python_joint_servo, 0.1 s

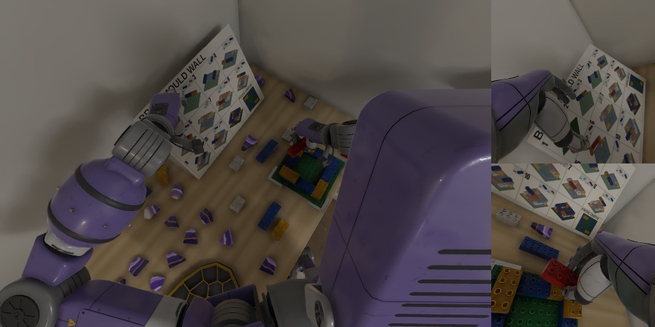R joints 141 53 -124 131 53 -52 71, 460 -122 94, 1 -1 -100, 92 38 0, 25, tips 15 26 124, 24 67 125, 7 67 125, -10 42 56. L joints 128 67 -78 122 67 -70 49, 534 209 278, 26 -4 -97, -95 17 -26, 71, tips 15 -4 124, 24 -90 125, 6 -90 126, -10 -40 66. Torso joints 409. Base. Camera 197 125 769, 35 -7 -94, -27 -96 -2
right.servo_j([2.458, 0.921, -2.156, 2.295, 0.924, -0.910, 1.235])
right.gripper.move(0.025)
right.move_thumb(0.015, 0.026, 0.124)
right.move_index(0.024, 0.067, 0.125)
right.move_middle(0.007, 0.067, 0.125)
right.move_ring(-0.010, 0.042, 0.056)
left.servo_j([2.234, 1.161, -1.360, 2.121, 1.167, -1.218, 0.854])
left.gripper.move(0.071)
left.move_thumb(0.015, -0.004, 0.124)
left.move_index(0.024, -0.090, 0.125)
left.move_middle(0.006, -0.090, 0.126)
left.move_ring(-0.010, -0.040, 0.066)
torso.move(0.409)
base.move(0.000, 0.000, 0.000)

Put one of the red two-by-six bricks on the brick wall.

right.servo_j([2.399, 0.924, -2.158, 2.262, 0.979, -0.748, 0.960])
right.gripper.move(0.010)
right.move_thumb(0.019, 0.062, 0.109)
right.move_index(0.022, 0.050, 0.119)
right.move_middle(0.006, 0.049, 0.117)
left.servo_j([2.223, 1.161, -1.367, 2.122, 1.158, -1.211, 0.857])
left.move_middle(0.006, -0.091, 0.126)
left.move_ring(-0.010, -0.041, 0.065)
torso.move(0.413)
